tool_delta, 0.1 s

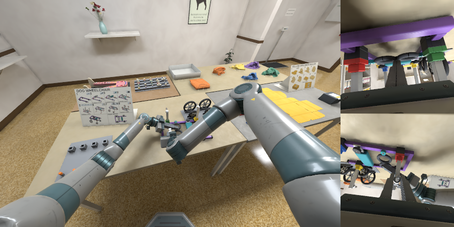R 2 581 438, -10 62 78, -99 0 -12, 21. L 48 667 555, 87 47 10, -12 0 99, 0. Base. Head 0 43. Camera 711, 0 68 73, 100 0 0

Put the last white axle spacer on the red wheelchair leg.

R500499502500500500510 L505501502500502500505 B500500500
